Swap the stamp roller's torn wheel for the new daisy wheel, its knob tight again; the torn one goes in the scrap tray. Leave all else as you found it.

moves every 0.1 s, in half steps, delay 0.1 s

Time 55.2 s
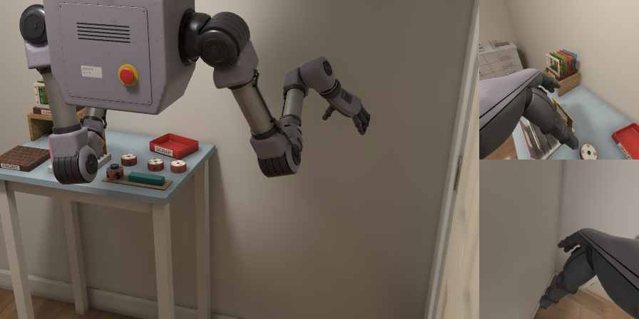C523 R580653683499588548598510483096t515488623i526605624m505606625r484606622l460602603e525647598 L386644701531583546580504440096t515512623i526395624m505394625r484394622l460398603e397654598

hold
R500498500
R500494500 L500502500e497494493
R500488500e500488500 Le493486489
R500482500e500482500 Le491480485
R500478500e500478500 Le488474481
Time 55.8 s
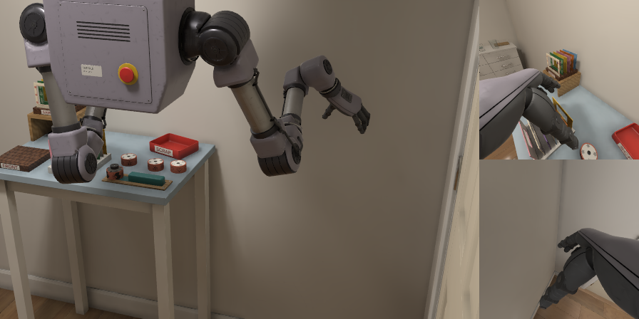C523 R580652683499588548598510483096t515488623i526605624m505606625r484606622l460602603e525646598 L386644701531583546580504440096t515512623i526395624m505394625r484394622l460398603e396653597

R500474500e500472500 Le487468478
R500470500e500468500 Le485462475
R500466500e500464500 Le483458473
R500462500e500462500 Le482456475
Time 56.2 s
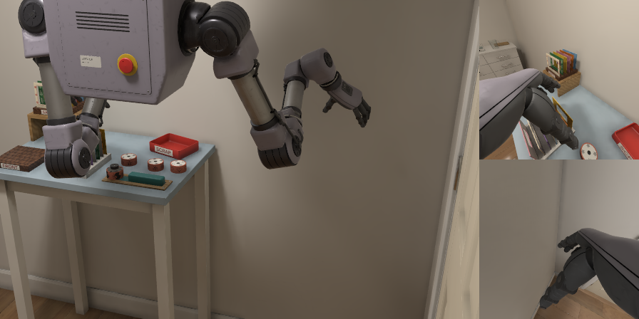C523 R580646683499588548598510483096t515488623i526605624m505606625r484606622l460602603e525641598 L386644701531583546580504440096t515512623i526395624m505394625r484394622l460398603e393646593

R500458500e500458500 Le481452477
R500456500e500456500 L500502500e481452477
R500456500e500456500 Le482450480
R500456500e500456500 Le483452482
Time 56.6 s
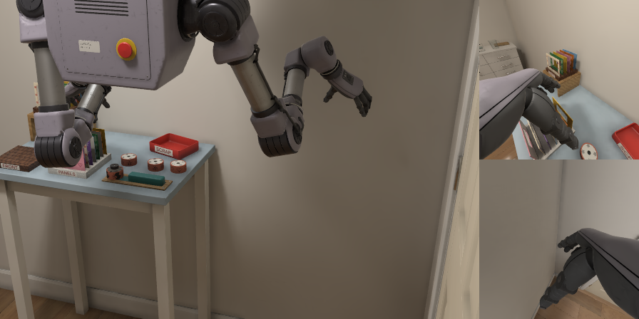C523 R580638683499588548598510483096t515488623i526605624m505606625r484606622l460602603e525632598 L386644701531583546580504440096t515512623i526395624m505394625r484394622l460398603e390637588

R500456500e500458500 Le484452483
R500454500e500456500 Le485452486
R500456500e500456500 Le486452489
R500460500e498458499 Le486454492
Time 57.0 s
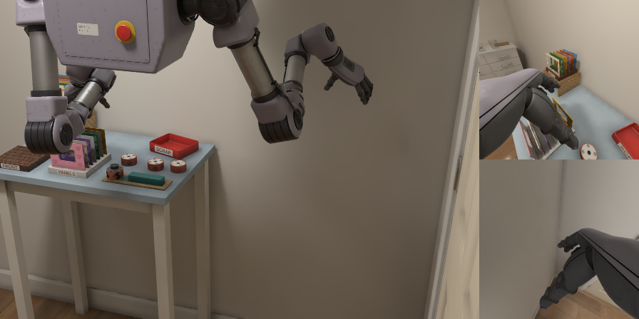C523 R580628683499588548598510483096t515488623i526605624m505606625r484606622l460602603e525623598 L386645701531583546580504440096t515512623i526395624m505394625r484394622l460398603e386627585

R500464500e499460497 Le488456493
R500468500e499464497 L500498500e490462494
R500472500e500470500 Le491468495
R500474500e500476500 Le492474498
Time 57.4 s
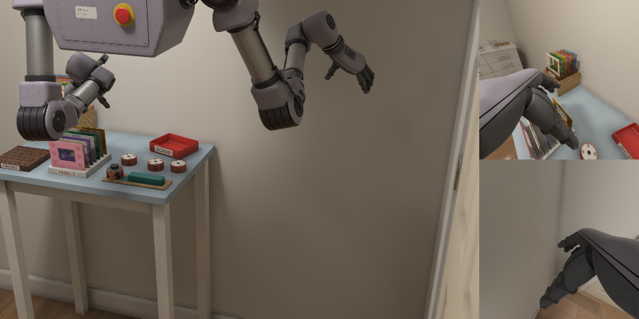C523 R580620683499588548598510483096t515488623i526605624m505606625r484606622l460602603e525615598 L386645701531583546580504440096t515512623i526395624m505394625r484394622l460398603e384618583

R500480500e500482500 Le495480497
R500486500e500486500
R500492500 L500498500
hold
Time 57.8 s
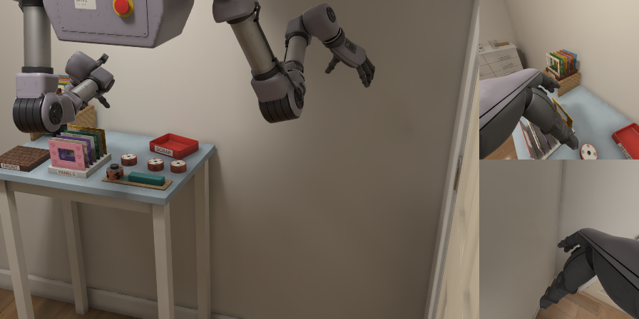C523 R580616683499588548598510483096t515488623i526605624m505606625r484606622l460602603e525610598 L386644701531583546580504440096t515512623i526395624m505394625r484394622l460398603e383613583

hold
hold
Lr500505501
Lr502528499l503515506
Lr505559477l510546501
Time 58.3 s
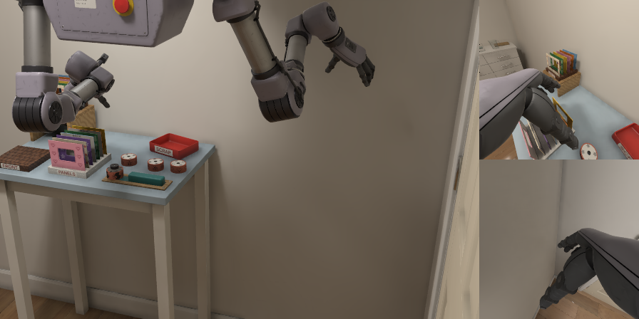C523 R580616683499588548598510483096t515488623i526605624m505606625r484606622l460602603e525610598 L386644701531583546580504440096t515512623i526395624m505394625r484397622l460398603e383613583

Lr504558452l512562476
Lr502532448l508544453
Ll503517460
Lr500501491
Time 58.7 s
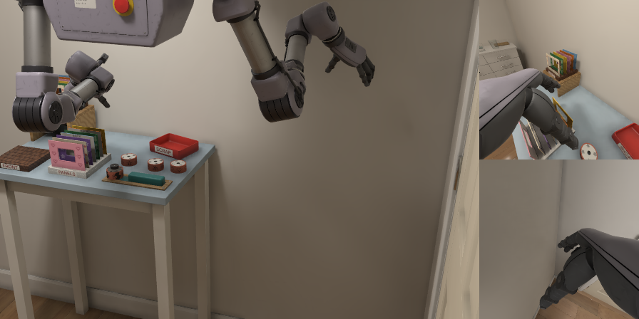C523 R580616683499588548598510483096t515488623i526605624m505606625r484606622l460602603e525610598 L386644701531583546580504440096t515512623i526395624m505394625r489460572l473463572e383613583

Lr500500497l500501495
Ll500500496 B500498500
Ll500499497 B500488500
B500472501
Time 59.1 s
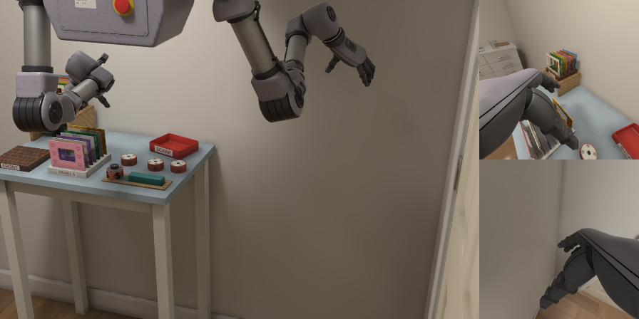C523 R580616683499588548598510483096t515488623i526605624m505606625r484606622l460602603e525610598 L386644701531583546580504440096t515512623i526395624m505394625r489460566l473463560e383613583

B499457501
B499446501
B499443501
B499444501
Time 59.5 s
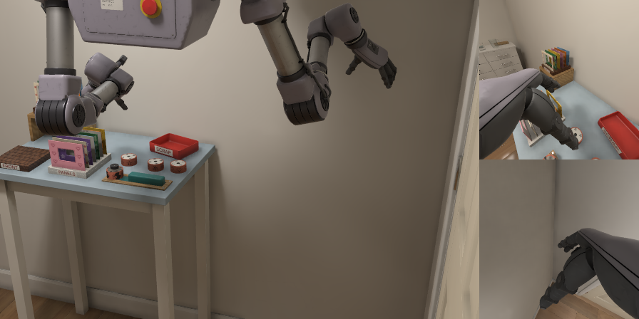C523 R598616677499588548598510483096t515488623i526605624m505606625r484606622l460602603e540610593 L403644695531583546580504440096t515512623i526395624m505394625r489460566l473462560e397613578

B499452501
B499465500
B500481500
hold
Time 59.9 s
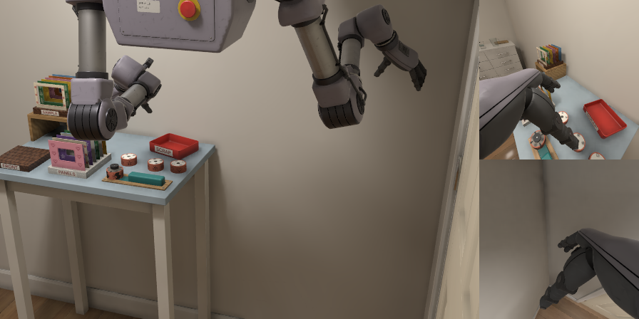C523 R615616672499588548598510484096t515488623i526605624m505606625r484606622l460602603e559610587 L421644689531583546580504441096t515512623i526395624m505394625r489460566l473462560e417613571

hold
hold
hold
hold
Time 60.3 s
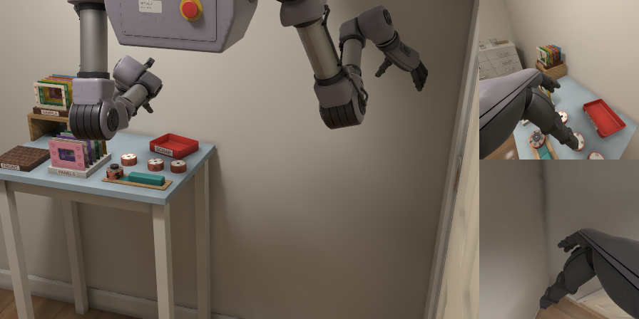C523 R615616672499588548598510483096t515488623i526605624m505606625r484606622l460602603e560610587 L421644689531583546580504440096t515512623i526395624m505394625r489460566l473462560e418613571

hold
L498504499499506502500t500499500
L494508499496516502500i500501501m500502500
L486514496491530506500t500495501i500504501m500504500
L481518493489544510500i500501500m500501500
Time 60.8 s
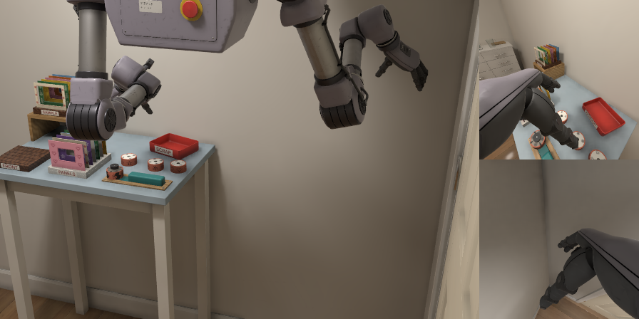C523 R615616672499588548598510483096t515488623i526605624m505606625r484606622l460602603e560610587 L420645689532584544577504437096t515511623i526395625m505394625r489460566l473462560e415613571

L477526491489556514500i500502500m500503500
L476530490487566518500t500491502m500503501
L473534490486572522500t500497500i500496499m500501500
L476534490491572523500t500497500i500498499m500503500
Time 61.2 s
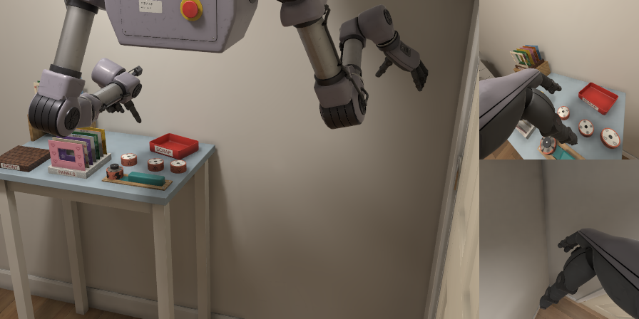C523 R615616672499588548598510484096t515488623i526605624m505606625r484606622l460602603e560610587 L416651687536590523548503412090t515506624i525403627m505398625r489460566l473462560e392609574

L477534488494570522500t500499500m500504500
L478536486495572523500t500496500i500502499m500504500
L478534486500570523500t500496500i500503499m500504500
L479536485501572524500i500504500m500504500
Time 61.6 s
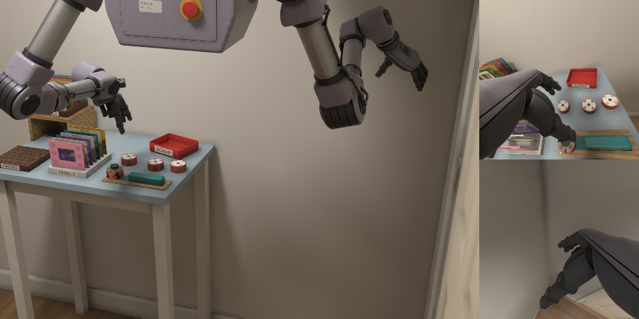C523 R615616672499588548598510483096t515488623i526605624m505606625r484606622l460602603e560610587 L411658684527596501498502400085t515502625i525402626m505402626r489460566l473462560e371601582

L477534484506572525500t500496500i500505500m500504500
L478534486508570521500t500496500i500505500m500505500
L481530486508560517500t500496500m500505500
L486524489509550512500t500496500i500504500m500505500
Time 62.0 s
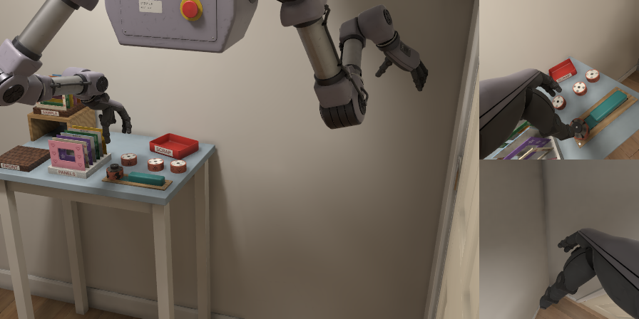C523 R615616672499588548598510483096t515488623i526605624m505606625r484606622l460602603e560610587 L406666680508600496448501414074t515496625i525408626m505407626r489460566l473462560e362595588

L489516491508534510500i500505500m500505500
L494510494506520506500t500489500i500506500m500505499r500500499l500500499
L498506496501510503500t500501500i500501500m500501500r500500501l500501500
L498502499t500497500i500502500m500503500r500500501l500501500
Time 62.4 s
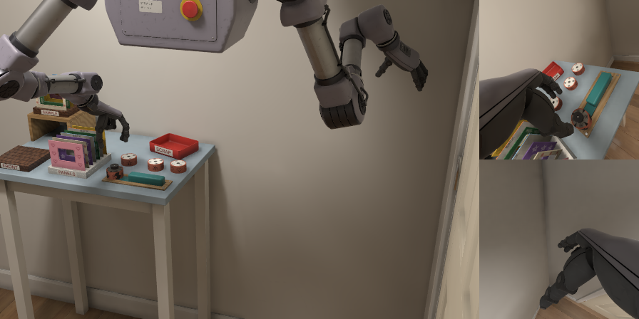C523 R615616672499588548598510483096t515488623i526605624m505606625r484606622l460602603e560610587 L403670678501600500428501431062t515491625i524414625m505414625r489460566l473462559e360594591

Lt500504500i500499500m500499500l500500501
Ll500499500
hold
hold
hold
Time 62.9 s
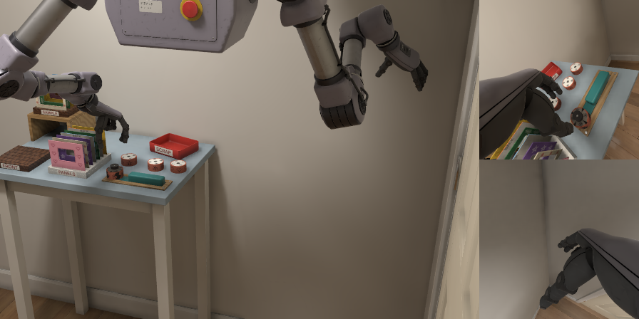C523 R615616672499588548598510483096t515488623i526605624m505606625r484606622l460602603e560610587 L403670678500600500427500432064t515492625i524414625m505413625r489460567l473462559e359594591

L500502500500508500500t500499500i500501500m500501500r500500499
L500504500500520500500t500493500i500504500m500504500r500500498l500500499
L500510500500540500500t500498500i500502500m500502500r500500499l500501500
L500514500500558500500t500491499i500505500m500505500l500500499
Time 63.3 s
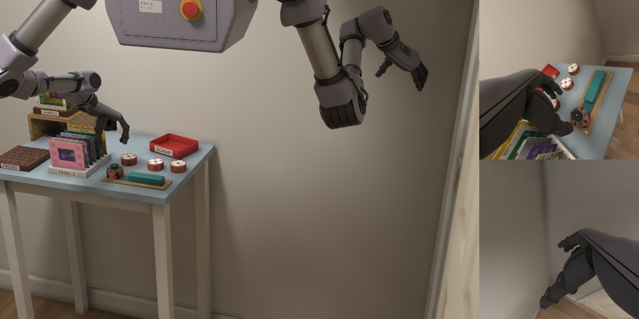C523 R615616672499588548598510483096t515488623i526605624m505606625r484606622l460602603e560610587 L403670678500600500420500440058t515489625i524416625m505416625r489460565l473462559e359593593

L500520500500580500500t500501500i500501500m500501500r500500501l500500501
L501524498500598500500t500496500i500503500m500503500
L503526499500610500500t501482497i499510499m500510498r500500498l500500499
L504526498498612499500t500498500i500503500m500503500r500500501l500500501
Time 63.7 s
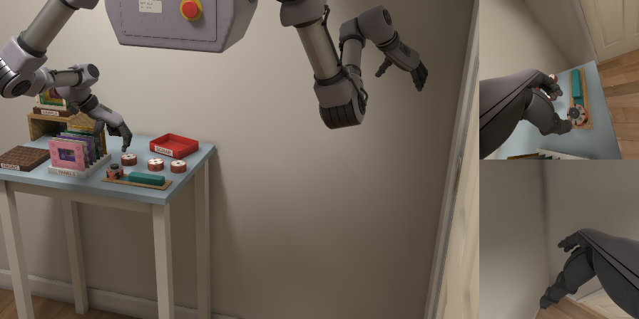C523 R615616672499588548598510483096t515488623i526605624m505606625r484606622l460602603e560610587 L403675678500600501400500495051t515485625i524419625m505419625r489460566l473462560e361597604

L504526498497616501500t499501500i500503500m500503501r500500501l500500501
L501526498497612501500t499500500i500502500m500501501r500500501l500500501
L501532498497606501500t499500500i500501500m500501500
L503536499499592502500t500497500i500504500m500503500
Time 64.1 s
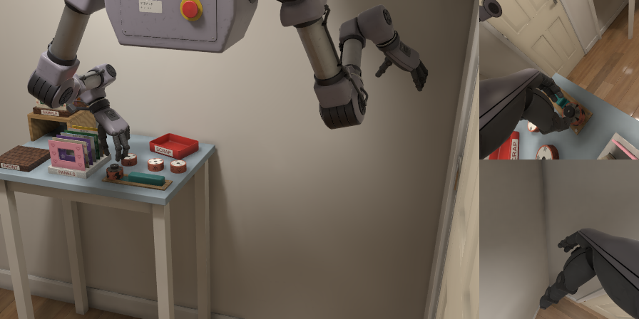C523 R615616672499588548598510483096t515488623i526605624m505606625r484606622l460602603e560610587 L403681678501600501428500569039t515479624i523425625m505424625r489460566l473462560e381608619

L504536498498568503500t501498500i500502500m500502500
L501536498498548503500t502485497i499508499m500508498r500500498l500500498
L500526500500530504500t500501500i500501500m500501500r500500501l500500499
L500516500501518503500t500499500i500501500m500501500r500500501
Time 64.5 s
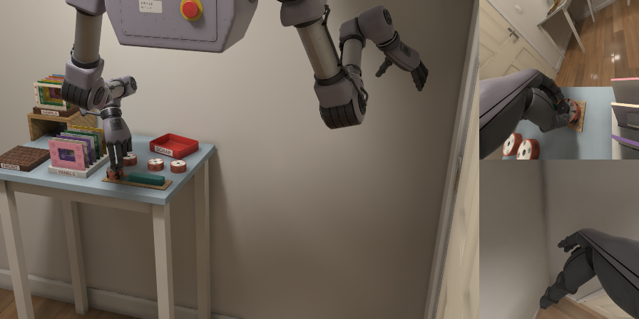C523 R615616672499588548598510483096t515488623i526605624m505606625r484606622l460602603e560610587 L403688677501600500465501594027t516471623i523430625m505429624r489460565l473462559e398613627

L501510498501510503500t499506502r500500501l500500501
L498506499499506502500
Lt500499500i500501500m500501500
Lt500493499i500503500m500504500r500500497l500500498
